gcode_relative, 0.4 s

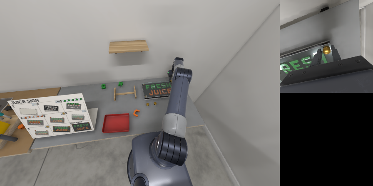R 670 -285 56, 0 0 -100, -4 -100 0, 32. Base. Head -8 52. Camera 17 142 749, 61 -8 -79, -14 -99 0

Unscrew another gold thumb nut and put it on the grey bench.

G91 G1 X-0.1 Y-0.2 Z-0.1 A0.1 B0.1 C-6.5 S32.5
